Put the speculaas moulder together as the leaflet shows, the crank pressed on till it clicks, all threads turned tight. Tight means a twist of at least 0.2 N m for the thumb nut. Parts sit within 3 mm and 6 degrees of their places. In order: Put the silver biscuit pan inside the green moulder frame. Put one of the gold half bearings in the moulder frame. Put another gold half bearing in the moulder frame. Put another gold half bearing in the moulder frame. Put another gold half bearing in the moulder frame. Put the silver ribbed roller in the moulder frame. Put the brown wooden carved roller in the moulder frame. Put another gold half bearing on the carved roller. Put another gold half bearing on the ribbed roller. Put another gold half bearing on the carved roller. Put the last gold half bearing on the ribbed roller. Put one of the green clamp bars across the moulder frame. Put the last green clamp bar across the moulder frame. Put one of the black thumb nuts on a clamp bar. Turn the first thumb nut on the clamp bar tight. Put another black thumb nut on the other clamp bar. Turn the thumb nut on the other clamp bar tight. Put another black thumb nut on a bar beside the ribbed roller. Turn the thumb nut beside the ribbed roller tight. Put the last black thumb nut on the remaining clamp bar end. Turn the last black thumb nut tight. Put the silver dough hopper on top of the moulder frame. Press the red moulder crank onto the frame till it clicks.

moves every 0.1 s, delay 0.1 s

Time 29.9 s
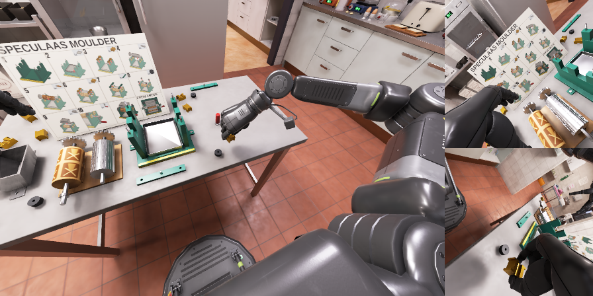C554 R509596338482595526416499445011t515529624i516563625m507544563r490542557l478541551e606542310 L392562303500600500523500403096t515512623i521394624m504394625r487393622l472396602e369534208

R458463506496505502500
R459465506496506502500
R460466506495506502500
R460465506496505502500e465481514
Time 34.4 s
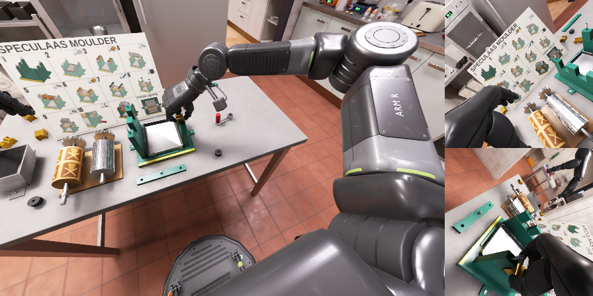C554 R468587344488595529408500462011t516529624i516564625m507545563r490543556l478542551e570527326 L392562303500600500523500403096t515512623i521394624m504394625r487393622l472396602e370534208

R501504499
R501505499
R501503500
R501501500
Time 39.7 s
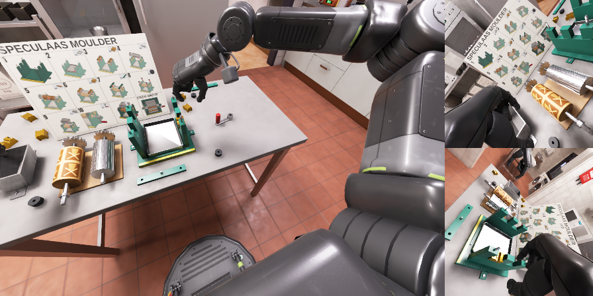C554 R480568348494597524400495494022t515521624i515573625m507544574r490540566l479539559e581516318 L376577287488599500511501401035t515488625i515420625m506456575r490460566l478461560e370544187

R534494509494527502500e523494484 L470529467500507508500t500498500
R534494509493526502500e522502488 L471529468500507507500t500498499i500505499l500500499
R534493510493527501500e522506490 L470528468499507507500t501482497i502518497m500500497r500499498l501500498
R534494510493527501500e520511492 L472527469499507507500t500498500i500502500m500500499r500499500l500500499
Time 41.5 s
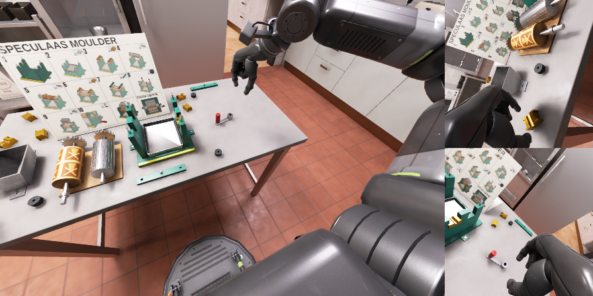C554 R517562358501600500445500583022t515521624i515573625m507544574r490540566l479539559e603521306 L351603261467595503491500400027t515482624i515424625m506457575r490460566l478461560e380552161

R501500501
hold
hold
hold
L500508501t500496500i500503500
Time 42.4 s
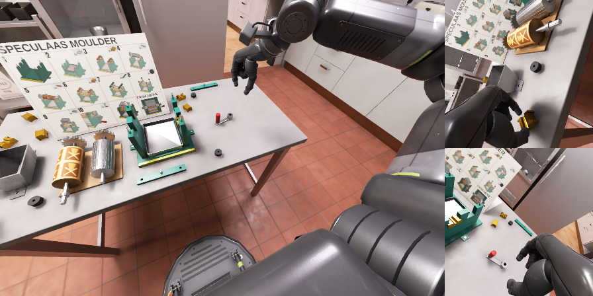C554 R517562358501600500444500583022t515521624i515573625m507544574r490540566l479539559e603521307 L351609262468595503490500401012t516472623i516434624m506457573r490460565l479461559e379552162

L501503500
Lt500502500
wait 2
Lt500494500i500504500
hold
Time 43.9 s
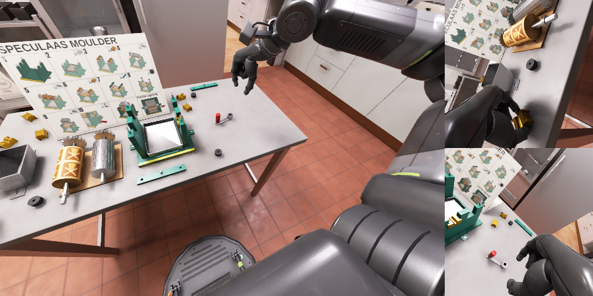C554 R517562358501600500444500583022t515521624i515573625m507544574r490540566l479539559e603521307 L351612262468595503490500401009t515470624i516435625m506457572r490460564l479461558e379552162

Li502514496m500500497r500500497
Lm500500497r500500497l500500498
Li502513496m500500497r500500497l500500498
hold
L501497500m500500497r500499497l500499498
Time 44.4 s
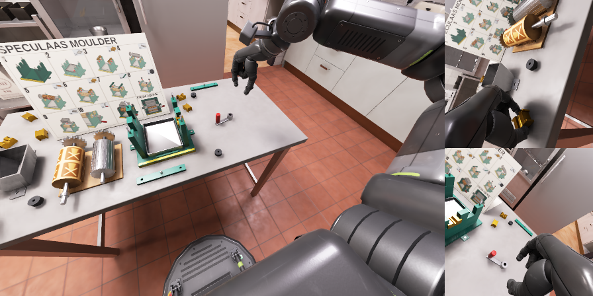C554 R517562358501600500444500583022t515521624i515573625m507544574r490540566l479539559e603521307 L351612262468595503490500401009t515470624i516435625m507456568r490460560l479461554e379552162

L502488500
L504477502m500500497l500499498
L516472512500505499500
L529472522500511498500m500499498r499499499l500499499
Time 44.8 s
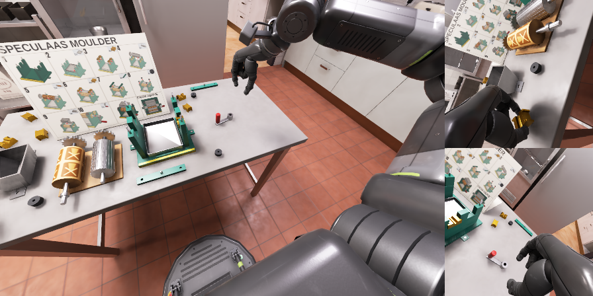C554 R517562358501600500444500583022t515521624i515573625m507544574r490540566l479539559e603521307 L352606263469595503489500401009t515470624i516435625m507456564r490459557l478459552e379551162

R501500500 L539475531501515498500
L541478533501515498500
L543480534501515497500r500498499
L543479533501516497500
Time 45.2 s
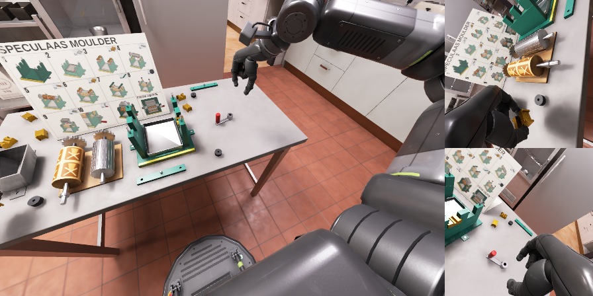C554 R517562358501600500444500583022t515521624i515573625m507544574r490540566l479539559e603521306 L367597275473596510470501405010t515470624i516435625m507455563r490458556l478459551e375550169

L544479533500516497500
L543479533500516497500e488490539
L543480534501515497500e491487540
L542480534501515497500e493486542
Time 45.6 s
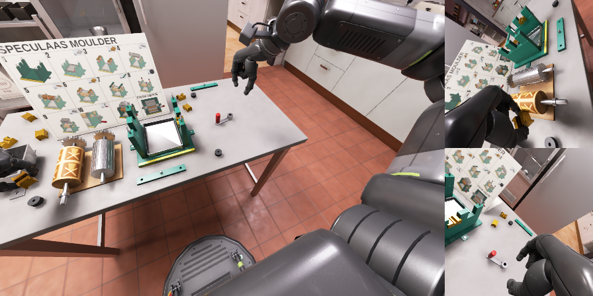C554 R517563358501600500444500583022t515521624i515573625m507544574r490540566l479539559e603521306 L384589289479597516450503414010t515470624i516435625m507455563r490457556l478459551e370548183

L543480533501516496500e496488545
L543480533501516497500e498489546
L543479533501516497500e501489548
L543480533501515497500e504489549
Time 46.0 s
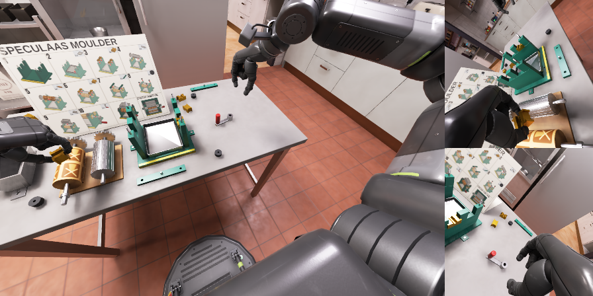C554 R517563358501600500444500583022t515521624i515573625m507544574r490540566l479539559e603521306 L402582303487597520432506427010t515470624i516435625m507455563r490457556l478459551e368543201

L543479534501515497500e507490549
L543480533501516497500e510491549
L542480533501516497500e514493551
L541481532501515497500e517495550
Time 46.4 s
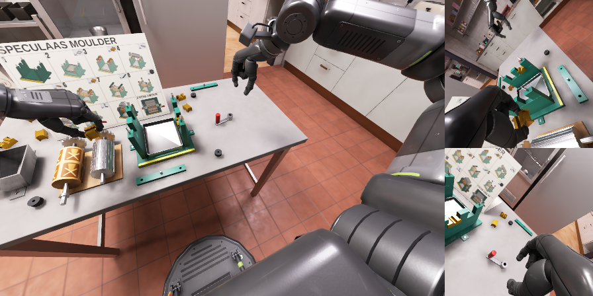C554 R517563358501600500444500583022t515521624i515573625m507544574r490540566l479539559e603521306 L419574317496597522418510444010t515470624i516435625m507455563r490457556l478459551e370538221

L537491529501513497500e517500544
L530502523501511497500e515504535
L517512512
L507515504501503499500t502486496
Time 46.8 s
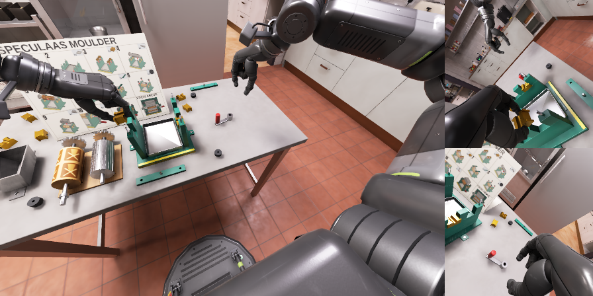C554 R517563358501600500444500583022t515521624i515573625m507544574r490540566l479539559e603521306 L433572328504597523410513459010t515470624i516435625m507455563r490457556l478459551e377538239

L500511499
L499504499501500500500
hold
hold
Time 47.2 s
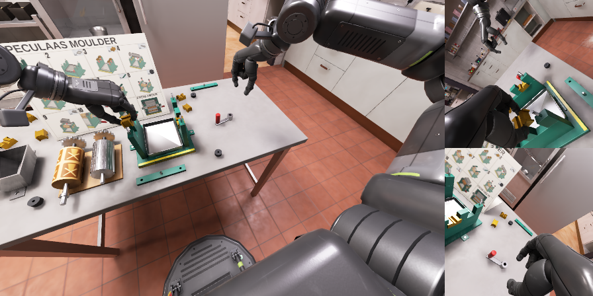C554 R517563358501600500444500583022t515521624i515573625m507544574r490540566l479539559e603521306 L434576329504597524410514460010t516470624i516435625m507455563r490457556l478459551e377540241

hold
hold
L500498498
L499498497
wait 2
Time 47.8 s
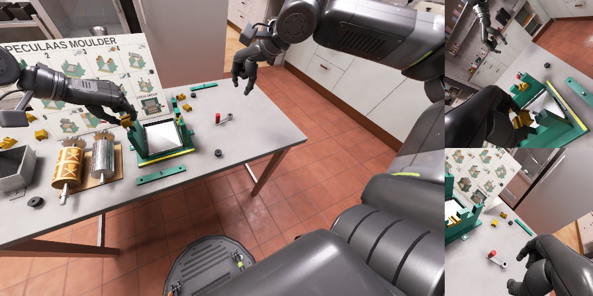C554 R517563358501600500444500583022t515521624i515573625m507544574r490540566l479539559e603521306 L433576329504597524410514459010t516470624i516435625m507455563r490457556l478459551e377540240

hold
L499500498
L498501498
L497502498
L497503498
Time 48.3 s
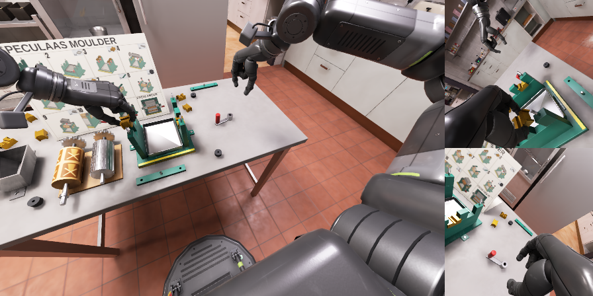C554 R517563358501600500444500583022t515521624i515573625m507544574r490540566l479539559e603521306 L433577329504597524410514460010t516470624i516435625m507455563r490457556l478459551e377541240

L498503498
L499503498
L500501499
L500500500
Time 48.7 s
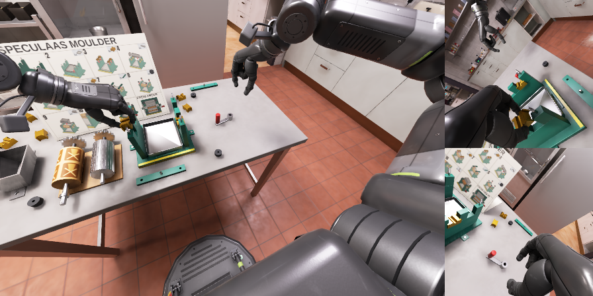C554 R517563358501600500444500583022t515521624i515573625m507544574r490540566l479539559e603521306 L432579328504597524410514460010t516470624i516435625m507455563r490457556l478459551e376542239

L501499501
L501499501
L501499501
L500500500
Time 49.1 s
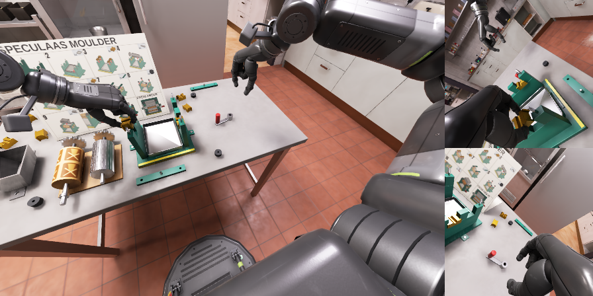C554 R517563358501600500444500583022t515521624i515573625m507544574r490540566l479539559e603521306 L433579329504597524410514459010t516470624i516435625m507455563r490457556l478459551e377542240

hold
L499500499
L499501499
L499502499
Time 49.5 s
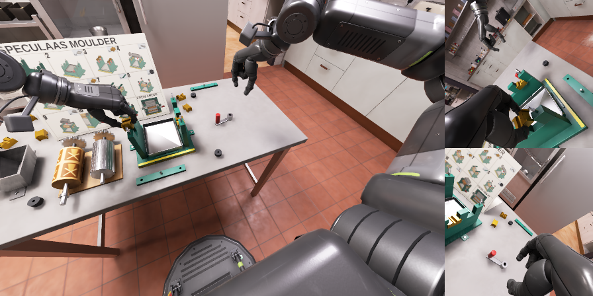C554 R517563358501600500444500583022t515521624i515573625m507544574r490540566l479539559e603521306 L432579329504597524410514460010t516470624i516435625m507455563r490457556l478459551e377542240

L500502498501500503500
L501503498503500508500
L502504498504501512500
L503505497504501512500
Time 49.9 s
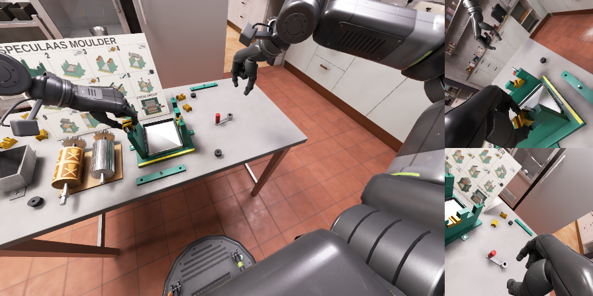C554 R517563358501600500444500583022t515521624i515573625m507544574r490540566l479539559e603521306 L433581329498597526409509460010t516470624i516435625m507455563r490457556l478459551e377541240

L502505498503500510500
L501505498e501493500
L500504498
L500505498
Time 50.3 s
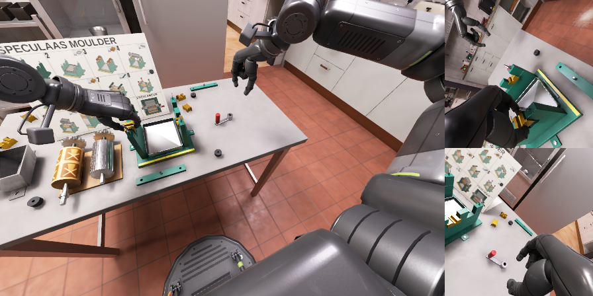C554 R517563358501600500444500583022t515521624i515573625m507544574r490540566l479539559e603521306 L433583329487595529408499461010t516470624i516435625m507455563r490457556l478459551e378538241

L500505499
L500505499
L500504499
L500504498
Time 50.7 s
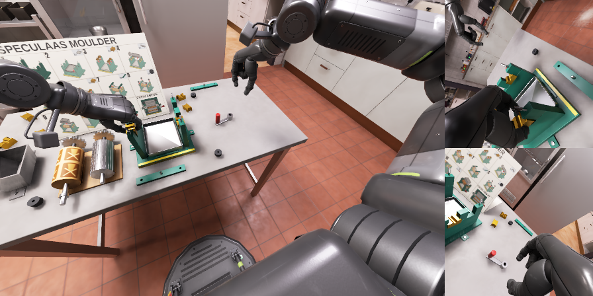C554 R517563358501600500444500583022t515521624i515573625m507544574r490540566l479539559e603521306 L433586329487595529408500461010t516470624i516435625m507455563r490457556l478459551e377539241

L500505498
L500505499
L500505499
L500504499
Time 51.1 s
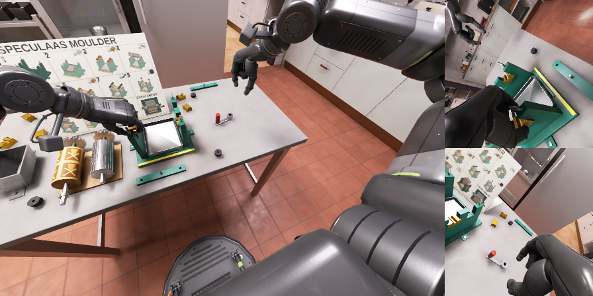C554 R517563358501600500444500583022t515521624i515573625m507544574r490540566l479539559e603521306 L433588329487595529408500460010t516470624i516435625m507455563r490457556l478459551e377540241

L500503499
hold
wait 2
L500499499
hold
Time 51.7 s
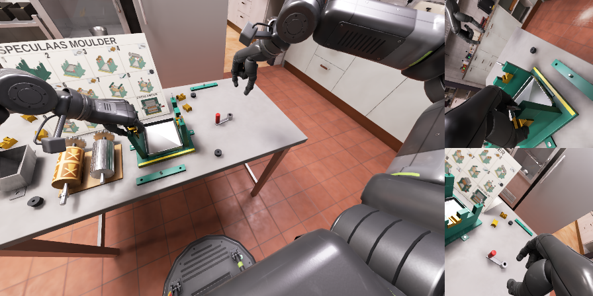C554 R517563358501600500444500583022t515521624i515573625m507544574r490540566l479539559e603521306 L433589329487595529408500460010t516470624i516435625m507455563r490457556l478459551e377541241

hold
hold
L500499499
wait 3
Lt501491498i501510498
Lt500497499i500503499
Lt500501500i500499500
Lt500501500i500499500
Lt500502500i500498500
Lt500502500i500498500
Lt500507500i500494500m500501502r500501502l500500502
Li500495500m500501506r500502503
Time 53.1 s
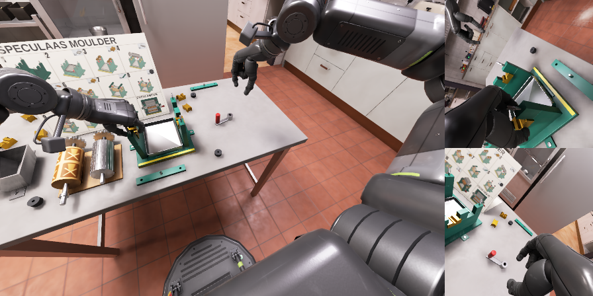C554 R517563358501600500444500583022t515521624i515573625m507544574r490540566l479539559e603521306 L433589329487595529408500461015t516473624i515432625m507456563r490457556l478459551e377541241

Lr500502507l501502505
Lm500500506r500500504l500501503
L500497499m500500506r500500502l501502504
L499492499r500500502l501501503
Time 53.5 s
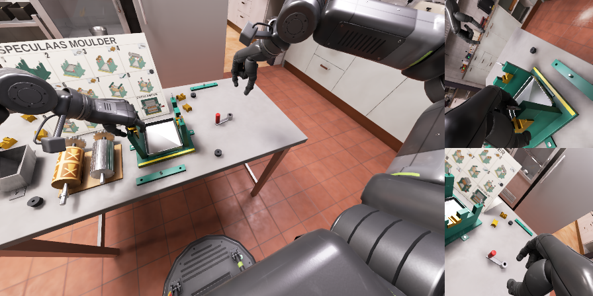C554 R517563358501600500444500583022t515521624i515573625m507544574r490540566l479539559e603521306 L433589329487595529408500461022t516479624i515427625m507457570r490458562l478460556e377541241

L499485499
L499478498r500500502l500500502
L500474498r500500502
L500477499t499500500
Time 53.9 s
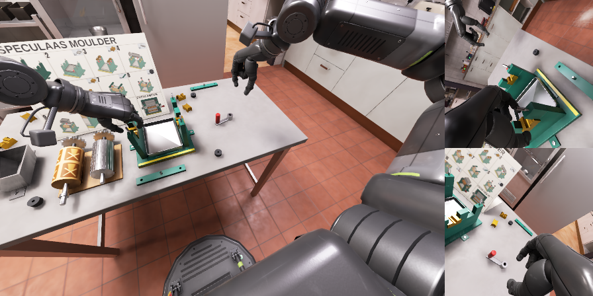C554 R517563358501600500444500583022t515521624i515573625m507544574r490540566l479539559e603521306 L433583329487595529408500461022t516479624i515427625m507457574r490459564l479461559e377539241

L500483499r500501501
L500491499r500501501
L500496499
hold
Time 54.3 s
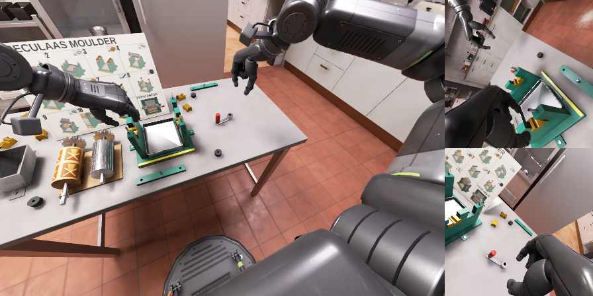C554 R517563358501600500444500583022t515521624i515573625m507544574r490540566l479539559e603521306 L433577329487595529408500461022t515479624i515427625m507457574r490460566l478461559e378536241

hold
L500488499
L500477499e502488499
L500473499
L500477498
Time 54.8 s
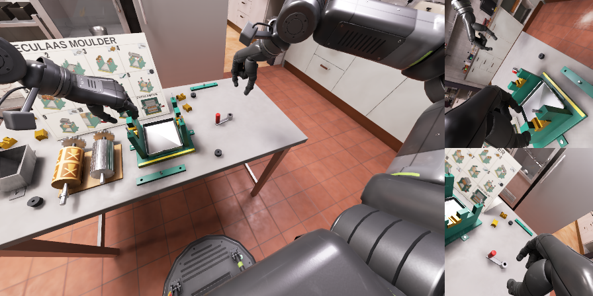C554 R517563358501600500444500583022t515521624i515573625m507544574r490540566l479539559e603521306 L433573329487595529408500461022t515479624i515427625m507457574r490460566l478461559e378534241

L500486498
hold
hold
hold
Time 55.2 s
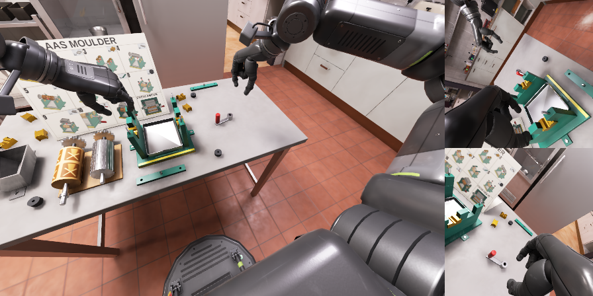C554 R517563358501600500444500583022t515521624i515573625m507544574r490540566l479539559e603521306 L433567329487595529408500461022t515479624i515427625m507457574r490460566l478461559e379532241

B504500500
B514501500
B528501500
L497502503500500500500 B540502500
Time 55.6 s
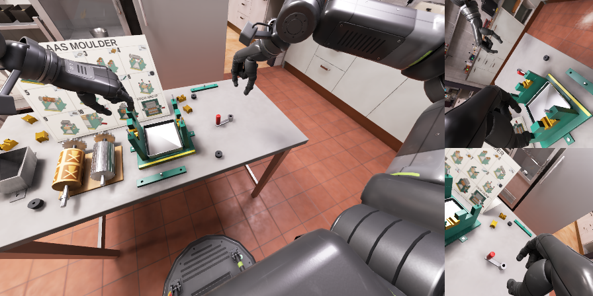C553 R517562359500600501444500583022t515521624i515573625m507544574r490540566l479539559e602521306 L433567329487595530408500460022t515479624i515427625m507457574r490460566l478461559e379532241

B545502500
B543502500
B534502500
B520501500
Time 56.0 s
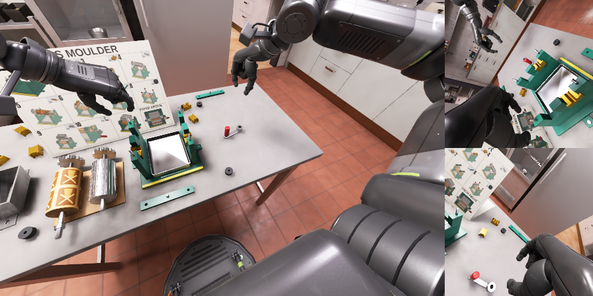C554 R517563358501600499445501583022t515521624i515573625m507544574r490540566l479539559e604521303 L433568328487595529408500461022t515479624i515427625m507457574r490460566l478461559e381532238

hold
hold
hold
hold
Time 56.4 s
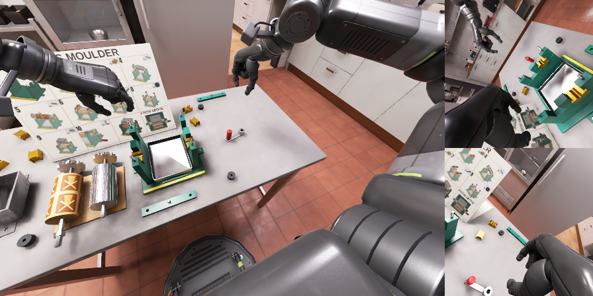C554 R517562357500600501445500583022t515521624i515573625m507544574r490540566l479539559e603521306 L433567328487595530408500461022t515479624i515427625m507457574r490460566l478461559e378531241

hold
hold
hold
hold
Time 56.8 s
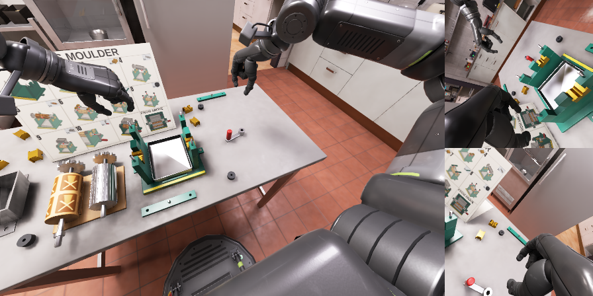C554 R517563358501600500444501583022t515521624i515573625m507544574r490540566l479539559e603521306 L433568329487595529408500461022t515479624i515427625m507457574r490460566l478461559e379532240

hold
hold
hold
R490506504501499499500t500497500i500503500 L499489498
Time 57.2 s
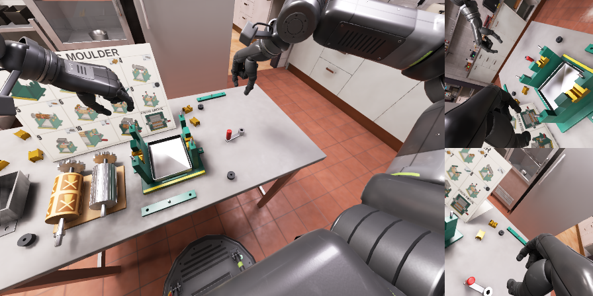C554 R517563358501600500444500583022t515521624i515573625m507544574r490540566l479539559e603521306 L433567329487595529408500460022t515479624i515427625m507457574r490460566l478461559e379532241

R480513510502499497500 L497479496500499500500
R469520515503498496500 L490478493499491498500
R463524518504497495500 L483487490498482496500
R460527520505497495500e455493524 L477494487498477494500
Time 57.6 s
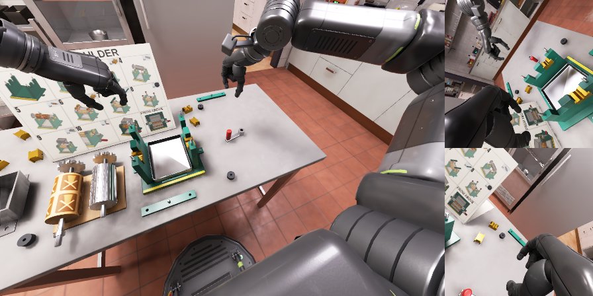C554 R508569363505600503443500582026t515518624i515575625m507544574r490540566l479539559e595519311 L430561327486595527412501453022t515479624i515427625m507457574r490460566l478461559e379529239

R459528521505497494500e453496523 L474498484497474494500
R458529521505497494500e449500522 L473499483497473494500
R458529521505497495500e448505520 L473500483497473494500e491496472
R459528522505497495500e448509517 L473501484497473494500e492497474
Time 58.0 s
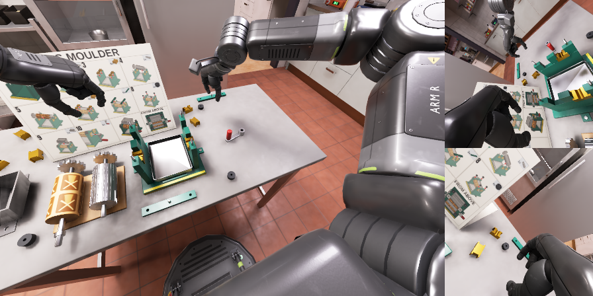C554 R492581372513599509439501579027t515518624i515576625m507544574r490540566l479539559e577517320 L420561321486597519434505425022t515479624i515427625m507457574r490460566l478461559e375527229

R459528523506497495500e447512515 L473500484497473494500e494497475
R459529523506497495500e445517513 L473500483497473494500e496498479
R460529522505497495500e446520509 L473500483497473494500e496499478
R462527521505497495500 L474500484497473494500
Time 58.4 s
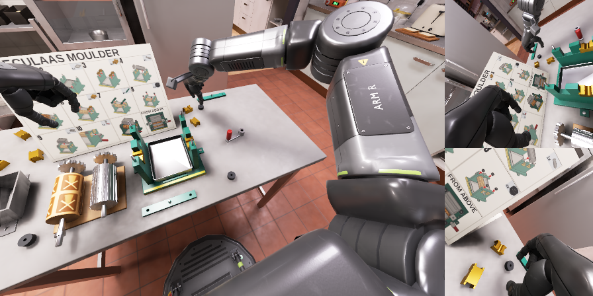C554 R476593381520597516436500577027t515518624i515576625m507544574r490540566l479539559e556522326 L409561314489599510467506406022t515479624i515427625m507457574r490460566l478461559e373527218

R466524518505497496500 L474500484497473494500
R478520513504498497500 L475500484497474494500
R489516507 L476500485497475494500
R497509503 L481500487497479495500
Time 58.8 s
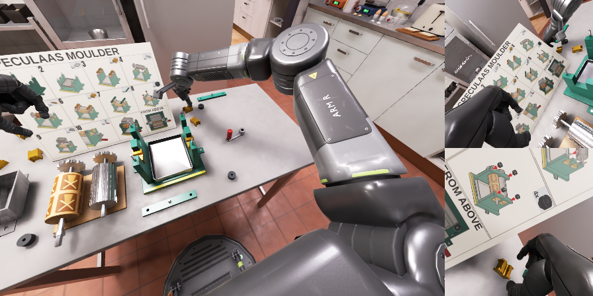C554 R464602388525595521434501575027t515518624i515576625m507544574r490540566l479539559e538530327 L399562307496600503504504400022t515479624i515427625m507457574r490460566l478461559e372527210

L485500490497484497500
L492499494498491499500
hold
hold
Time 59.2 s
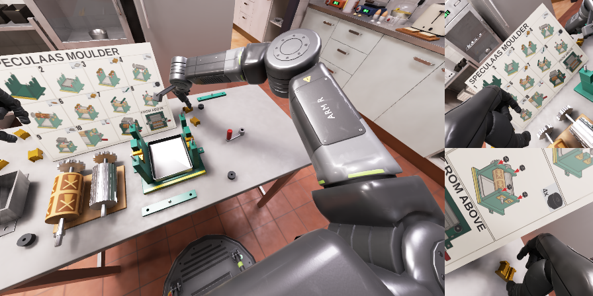C554 R464604388525595522434500575027t515518624i515576625m507544574r490540566l479539559e536532328 L393562304500600500523500403022t515479624i515427625m507457574r490460566l478461559e371528207

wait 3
R502498499 L502499500
L503499501
R502498499
hold
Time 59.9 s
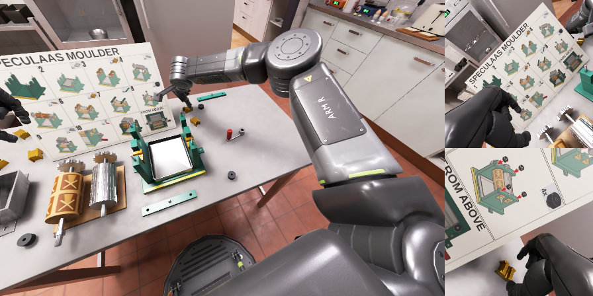C554 R464604388525594522434500575027t515518624i515576625m507544574r490540566l479539559e536532328 L394562304500600500523500403022t515479624i515427625m507457574r490460566l478461559e371528208

L502498499
hold
R501500499t500502500i500498500
R503506500t500503500i500497500
R504514501t500508499i500493499m500500499r500500498l500500499
R504518501t500500501i500499500m500500501r499500500l500499500
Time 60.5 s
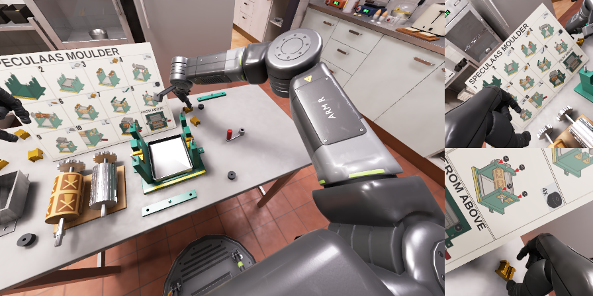C554 R464605388524594522434500575024t515520624i515574625m507544574r490540566l479539559e537533328 L394562304500600500523500403022t515479624i515427625m507457574r490460566l478461559e371528208

R502517501500499500500t500504500i500495500m499500500r499500500l500500499
R501510500t500497501i500502501m500500501r500500501l500500501
R501503499500500500500
hold
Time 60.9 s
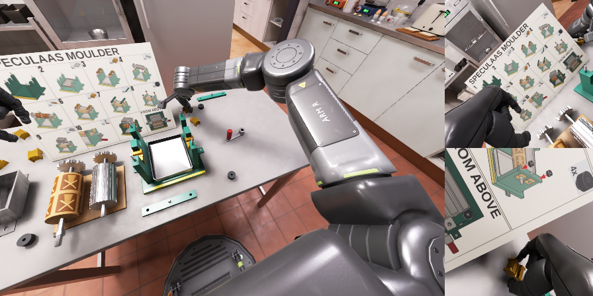C554 R465611389525594522433500574019t515523624i515570625m506543574r490540565l478539559e536537328 L394562304500600500523500403022t515479624i515427625m507457574r490460566l478461559e371528208

Rt500499500
hold
Rt500506500i500494500
hold
Rt500506500i500493500
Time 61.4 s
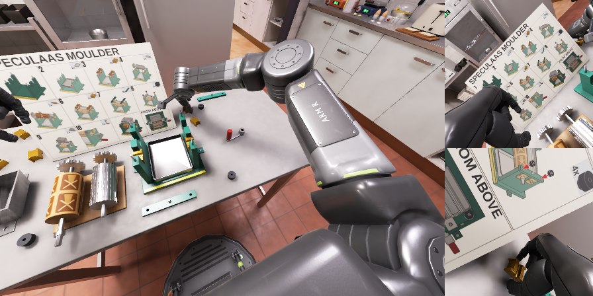C554 R465611389525594522433500574021t515522625i515572626m507543574r490540566l478539560e536537328 L394562304500600500523500403022t515479624i515427625m507457574r490460566l478461559e371528208

Rt500505500i500493500
Rt500505500i500493500
Rt500500499
Rt500505498i501492497m500500499l501500499
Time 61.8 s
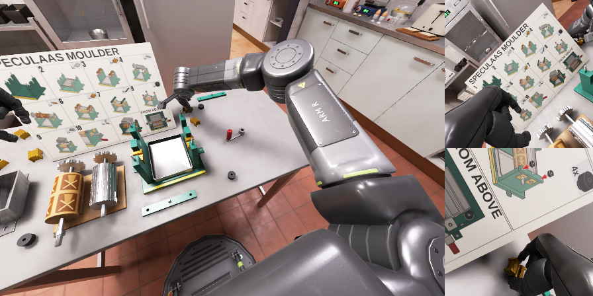C554 R465611389525594522433500574012t515528625i515565627m507543574r490540566l478539560e536537328 L394562304500600500523500403022t515479624i515427625m507457574r490460566l478461559e371528208

Rt501511497i502488496m500500497r500500497l501500497
Rt501517496i502485495
Ri502486496m500500497r500500497l501500497
Rt501514496i502488496m500500497r500500497l501500497
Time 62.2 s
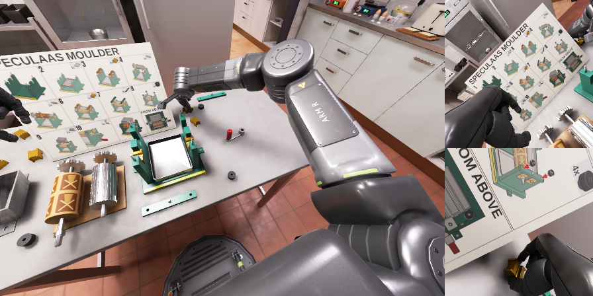C554 R465611389525594522433500574011t515528624i515563626m507544572r490540564l479539557e536537328 L394562304500600500523500403022t515479624i515427625m507457574r490460566l478461559e371528208

Rt501508498i501492498m500500497r500500497
Rt501507498i501493498m500500497r500500497l500500498
Rm500500497l500501498
Rm500500497r500501498
R502498500l500501499
